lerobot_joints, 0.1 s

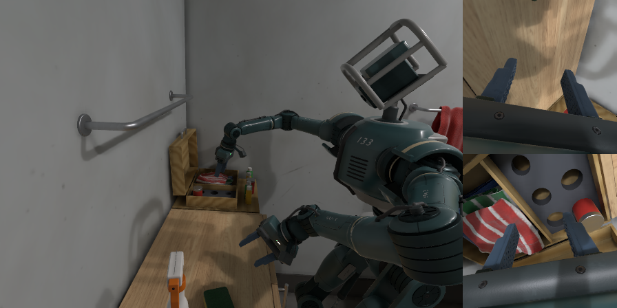R joints 92 62 -98 91 79 -74 53, 534 -381 131, 24 -9 -97, 36 93 1, 58. L joints 97 57 -126 135 18 -50 -4, 432 152 100, 66 -30 -69, 63 -29 72, 58. Torso joints 391. Base. Camera 513 781 585, -2 -95 -30, -100 1 3
{"right_j1.pos": 92.0, "right_j2.pos": 61.8, "right_j3.pos": -97.7, "right_j4.pos": 91.4, "right_j5.pos": 79.2, "right_j6.pos": -74.5, "right_j7.pos": 53.1, "right_grip.pos": 52, "left_j1.pos": 97.5, "left_j2.pos": 56.7, "left_j3.pos": -126.5, "left_j4.pos": 134.9, "left_j5.pos": 18.4, "left_j6.pos": -50.0, "left_j7.pos": -4.3, "left_grip.pos": 53, "t1.pos": 390.9, "forward.pos": 0.0, "left.pos": 0.0, "turn_left.pos": 0.0}

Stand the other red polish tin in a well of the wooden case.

{"right_j1.pos": 92.0, "right_j2.pos": 66.9, "right_j3.pos": -97.4, "right_j4.pos": 96.9, "right_j5.pos": 77.6, "right_j6.pos": -75.8, "right_j7.pos": 58.5, "right_grip.pos": 52, "left_j1.pos": 97.5, "left_j2.pos": 56.7, "left_j3.pos": -126.5, "left_j4.pos": 134.9, "left_j5.pos": 18.5, "left_j6.pos": -50.0, "left_j7.pos": -4.3, "left_grip.pos": 53, "t1.pos": 391.0, "forward.pos": -0.2, "left.pos": -0.1, "turn_left.pos": 0.0}
